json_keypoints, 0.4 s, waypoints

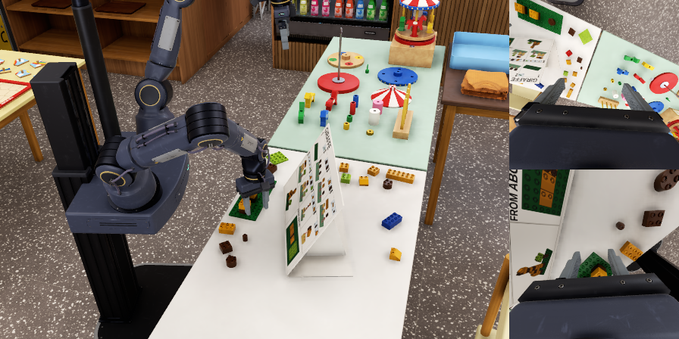R 417 -78 79, 0 0 -100, -86 -51 0, 52. L 501 368 458, 11 0 -99, -1 100 0, 110. Base. Camera 556 -1315 1118, -9 81 -58, 100 8 -5
{"right": {"points": [417.1, -77.6, 199.4, 448.2, -59.8, 79.4, 386.4, -96.2, 79.4]}, "left": {"points": [487.5, 368.0, 577.7, 500.0, 433.4, 458.6, 501.6, 303.4, 458.4]}, "base": [0.0, 0.0, 0.000]}

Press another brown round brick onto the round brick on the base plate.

{"right": {"points": [417.0, -77.5, 199.4, 448.1, -59.8, 79.4, 386.3, -96.1, 79.4]}, "left": {"points": [487.6, 367.7, 577.7, 500.2, 433.1, 458.6, 501.7, 303.1, 458.4]}, "base": [-6.1, 61.3, -0.256]}
